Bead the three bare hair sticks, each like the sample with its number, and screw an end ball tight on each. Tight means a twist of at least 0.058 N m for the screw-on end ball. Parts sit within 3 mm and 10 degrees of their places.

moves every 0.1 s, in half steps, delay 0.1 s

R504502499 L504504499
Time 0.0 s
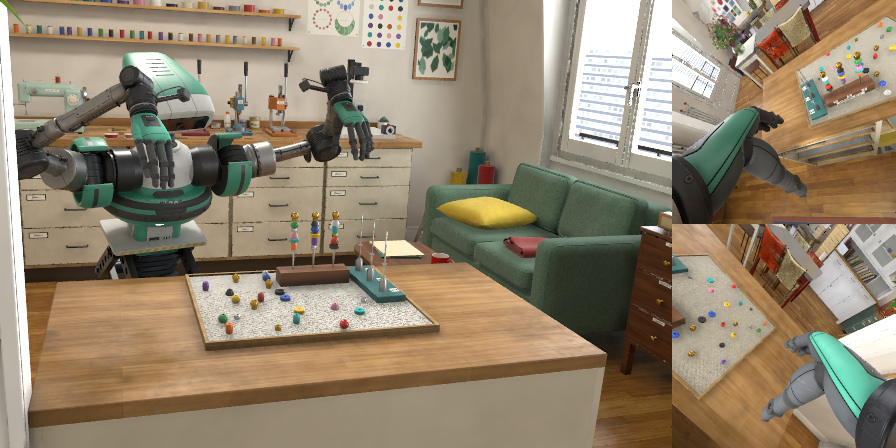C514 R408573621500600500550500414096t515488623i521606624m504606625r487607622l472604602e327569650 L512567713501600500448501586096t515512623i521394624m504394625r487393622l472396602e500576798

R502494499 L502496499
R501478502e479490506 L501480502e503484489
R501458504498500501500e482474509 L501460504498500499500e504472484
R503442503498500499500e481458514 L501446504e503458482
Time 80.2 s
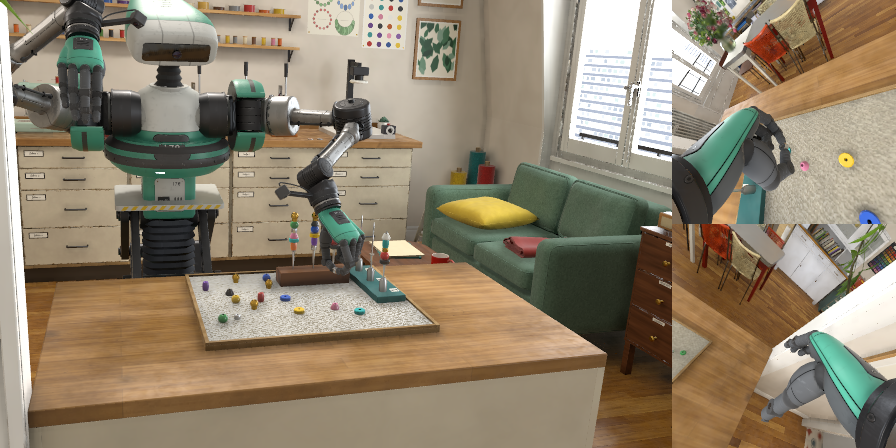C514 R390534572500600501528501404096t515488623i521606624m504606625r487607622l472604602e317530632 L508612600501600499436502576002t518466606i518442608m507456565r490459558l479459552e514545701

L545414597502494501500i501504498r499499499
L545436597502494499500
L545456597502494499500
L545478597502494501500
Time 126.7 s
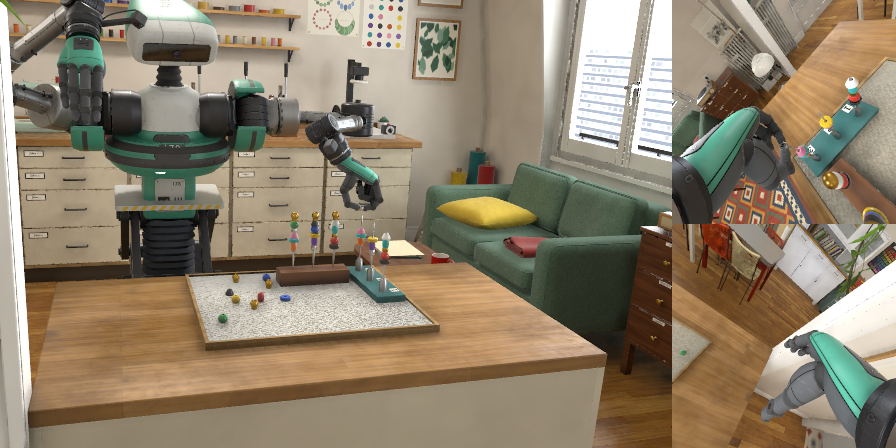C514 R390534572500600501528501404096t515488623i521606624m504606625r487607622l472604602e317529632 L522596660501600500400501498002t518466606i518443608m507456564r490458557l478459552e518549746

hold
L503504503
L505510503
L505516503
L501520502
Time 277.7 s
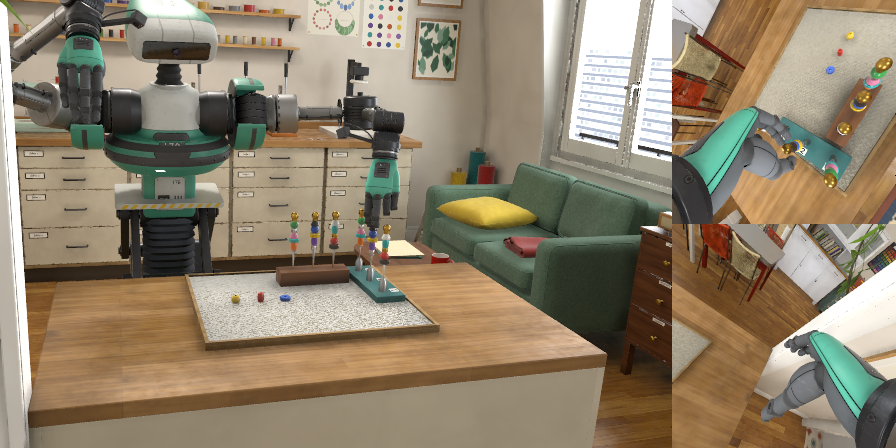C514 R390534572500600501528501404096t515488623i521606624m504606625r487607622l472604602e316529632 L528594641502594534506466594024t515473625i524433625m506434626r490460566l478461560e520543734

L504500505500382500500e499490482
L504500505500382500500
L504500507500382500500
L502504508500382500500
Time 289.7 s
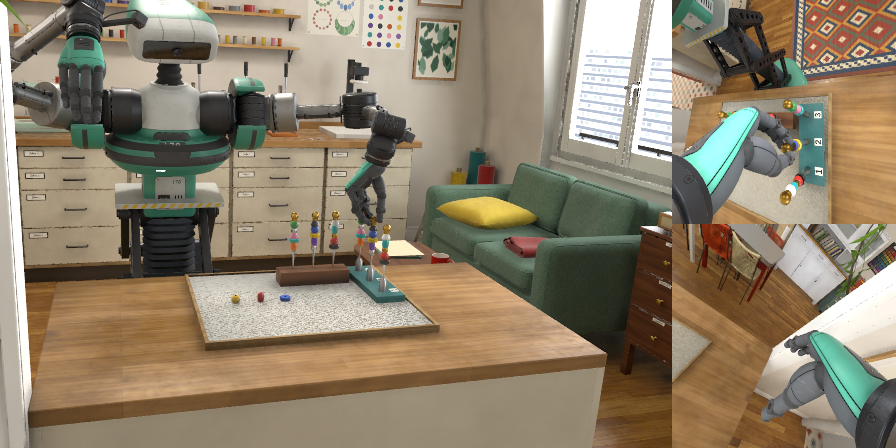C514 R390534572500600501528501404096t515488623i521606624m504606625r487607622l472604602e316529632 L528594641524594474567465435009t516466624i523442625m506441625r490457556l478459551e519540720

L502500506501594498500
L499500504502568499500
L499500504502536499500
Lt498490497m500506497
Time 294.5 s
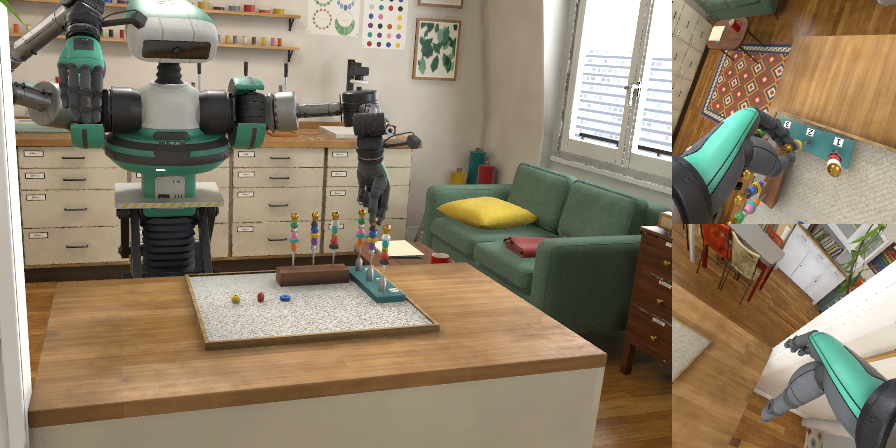C514 R390534572500600501528501404096t515488623i521606624m504606625r487607622l472604602e316529632 L528594642488594468465466413012t515467624i524441626m506440625r490460566l479461559e519539722

L501500502500546500500t500493498i499504499m500505499r500500497
L502500501498578501500t500492498i499505499r500500497l501500498
L502500499498604501500t501491497i499506498m500506498r500500497l501499498
L501500498500618500500t501489497i499506498m499507497l501499498e498500507
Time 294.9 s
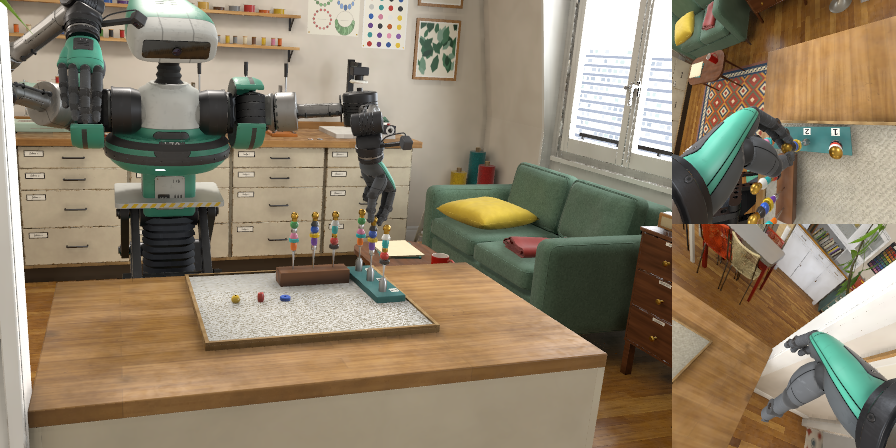C514 R390534572500600501528501404096t515488623i521606624m504606625r487607622l472604602e316529632 L528594641476594475434465433010t515466624i524441626m506440626r490460562l479460556e519540724

L501500498499622498500t501488496i499507498r500500497l500500498
L499500496499622498500t501486496i499507498m499508497l500500498
L497500497499620498500r500499497l500500498
L495500497500620500500l500499498
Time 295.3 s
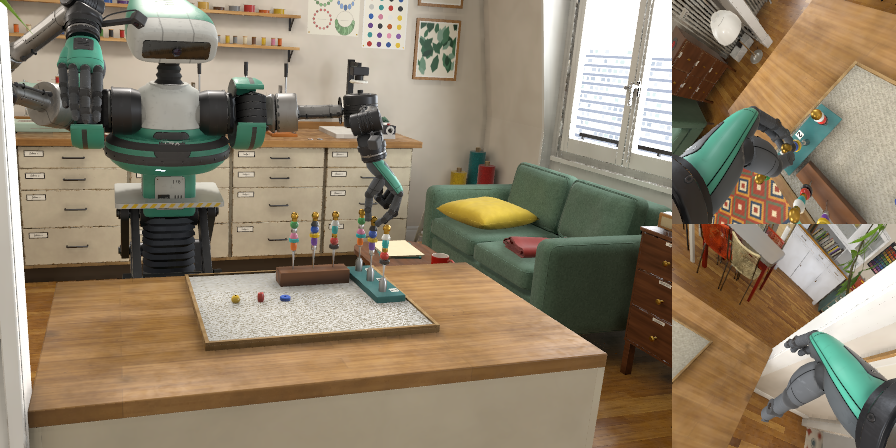C514 R390534572500600501528501404096t515488623i521606624m504606625r487607622l472604602e316529632 L528594641466594501406466504009t515466624i524442625m505441625r491460559l479460553e520542731

L495500497500620500500
L496500499498622501500e502498491
L494500500498622499500m500508496r499499499l500499499
L492500500498620499500
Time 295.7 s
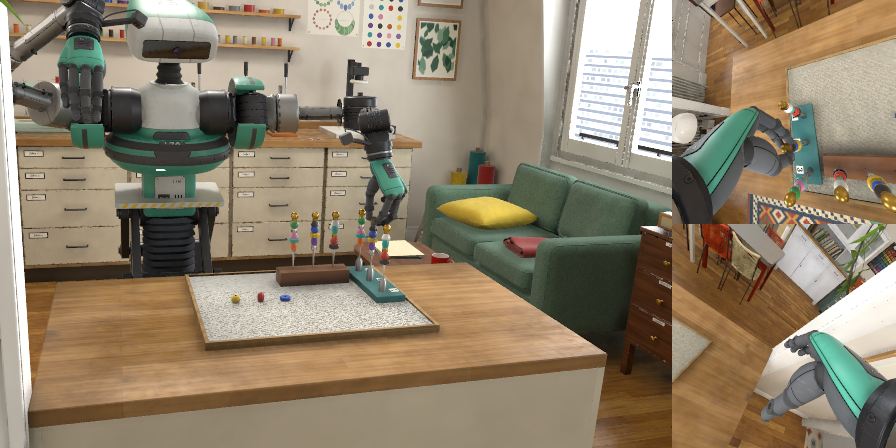C514 R390534572500600501528501404096t515488623i521606624m504606625r487607622l472604602e316529632 L528594641478594527441466573009t515466624i524443625m505442625r491459557l479459552e520543735

L492500502500620500500
Re517502495 L492500502500622500500t500486495r500498499e501488458
L493500504498622501500e499486452
L493498506498620501500e500486446
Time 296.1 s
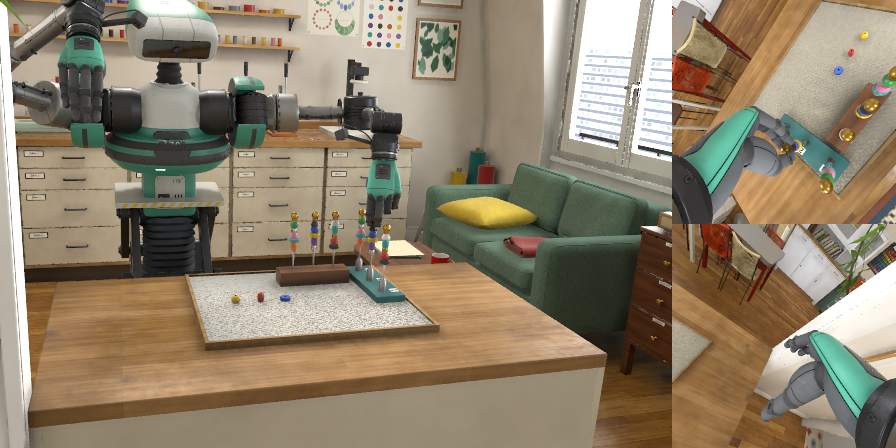C514 R390534572500600501528501404096t515488623i521606624m504606625r487607622l472604602e316528632 L528594641506594534515466593009t516466624i524443625m506442625r490458556l478458551e520543734

L493500506500620500500e498488440
L494500508500622500500e497488437
L494500508500622500500e495490435
L496500509500622500500e493490436
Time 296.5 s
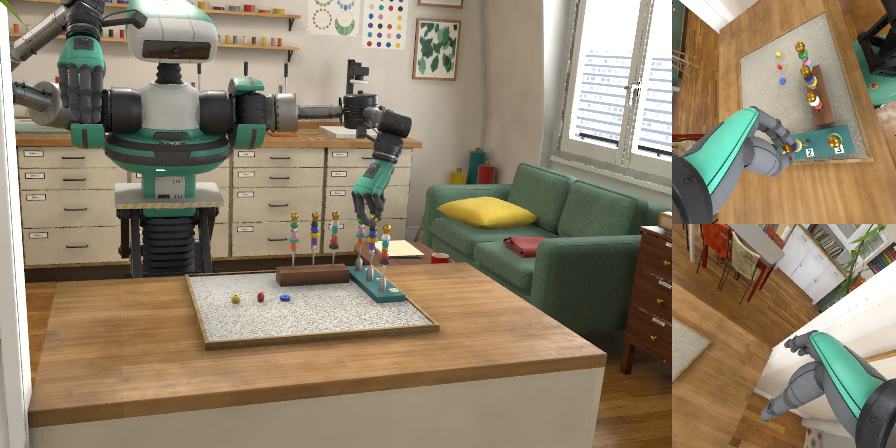C514 R390534572500600501528501404096t515488623i521606624m504606625r487607622l472604602e316529632 L528594641529594518579466551009t516466624i524442625m506442625r490457556l478458551e520542728

L496500509500622500500e493490436
L498500509502622499500e490488441
L499500511502618499500
L498500509502596499500t497486495
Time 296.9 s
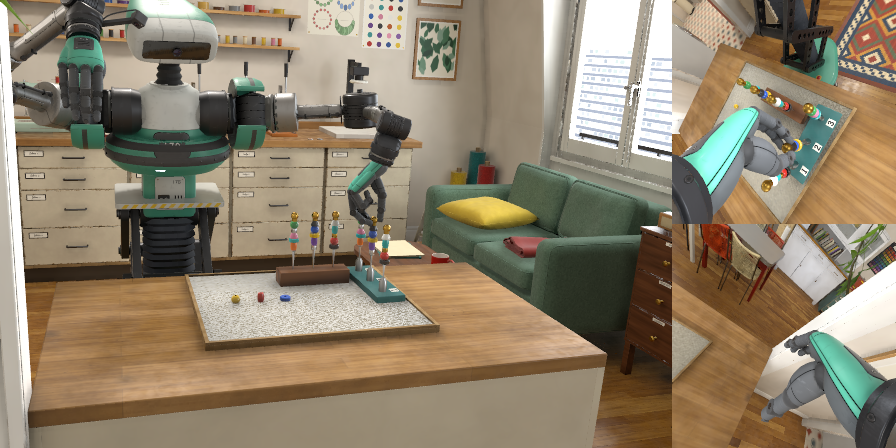C514 R390534572500600501528501404096t515488623i521606624m504606625r487607622l472604602e316529632 L528594641533594489591466475009t517465624i524442626m505442625r490457556l478458551e519540722

L498500509502572499500
L500500506501564498500
L500498508501566498500
L500498508501568498500t495488496i498508497
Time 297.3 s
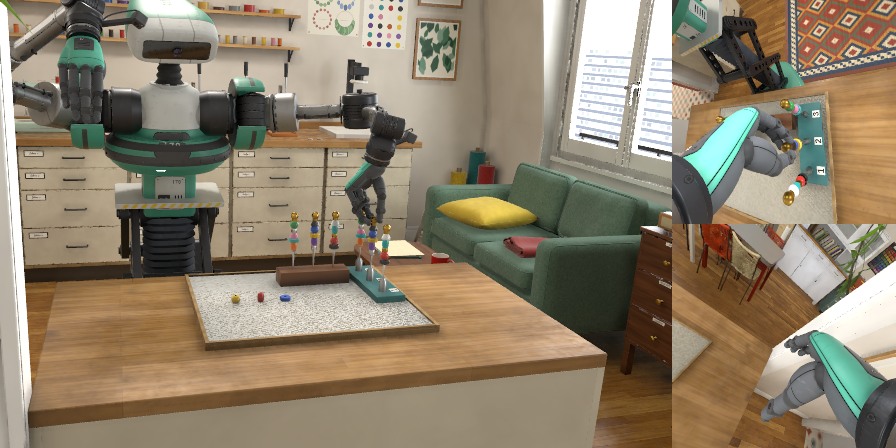C514 R390534572500600501528501404096t515488623i521606624m504606625r487607622l472604602e316529632 L528594641523594474566465433007t518464623i524442626m505442625r490457556l478458551e519540719

L500498508502566499500e496492470
L500498506502558499500e494490471
L500498506501548498500
L500498506499536498500t493488496
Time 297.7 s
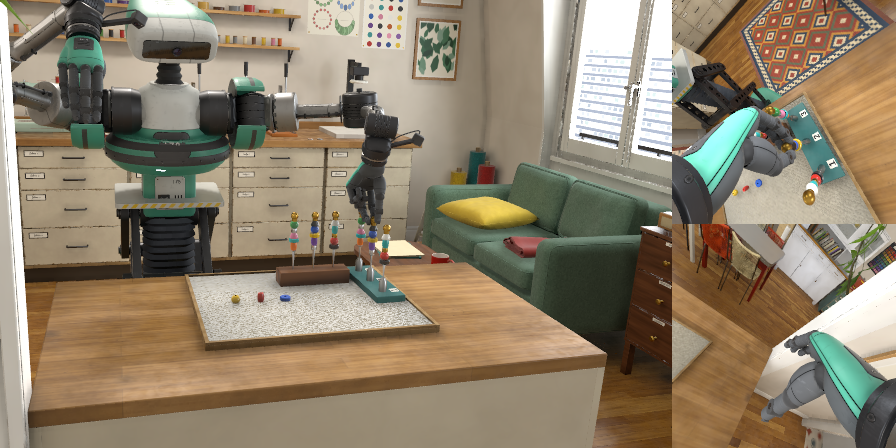C514 R390534572500600501528501404096t515488623i521606624m504606625r487607622l472604602e316529632 L528594641511594467532465412007t518464624i524442625m505442625r490457556l478458551e518539719

L500498506500526500500
L500498506500514500500
hold
hold
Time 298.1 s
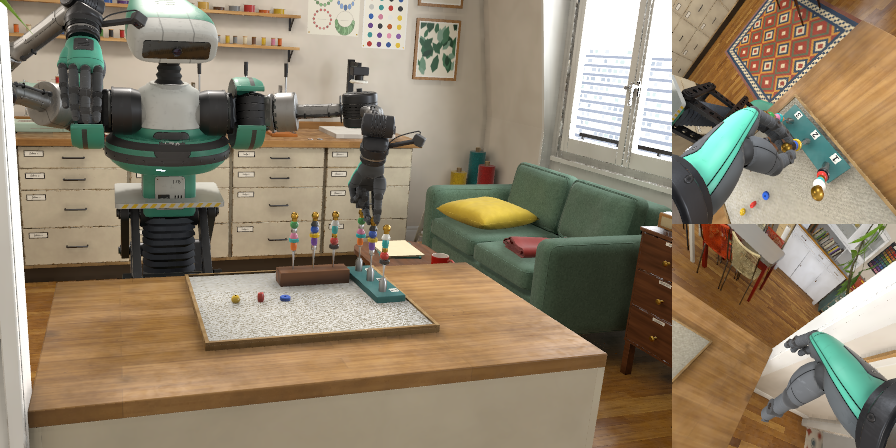C514 R390534572500600501528501404096t515488623i521606624m504606625r487607622l472604602e316529632 L528594641506594465517465408007t518464624i524442625m505443625r490457556l478458551e519540719

L497498505500498500500t493491497i499506498m500505498
L497498505500494500500t498497499i500502499m500502499
Lt500501500i500499500m500499500
Lt500501500i500499500m500499500
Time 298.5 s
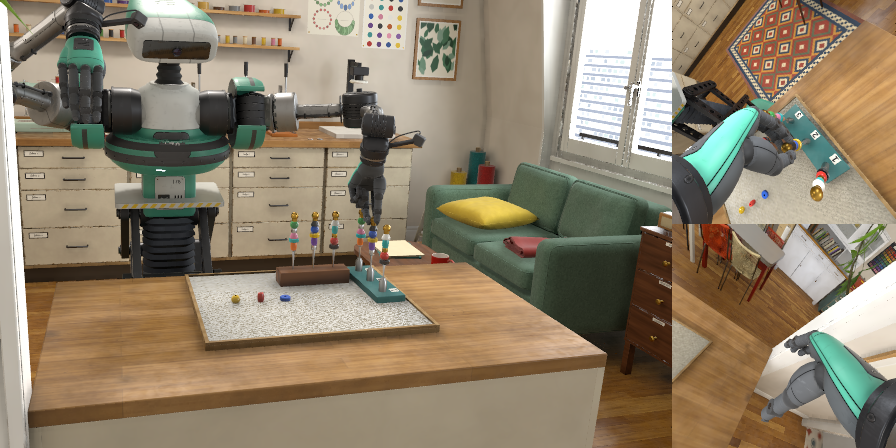C514 R390534572500600501528501404096t515488623i521606624m504606625r487607622l472604602e316529632 L528594641507594466520465409009t518465624i524441626m505442625r490457556l478458551e519540719

Lt500502500i500498500m500498500
L499498504500498500500t499502500i500498500m500498500
Lt499506500i500493500m500494500r500501501l500501501
Lt498506500m501492500r500501502
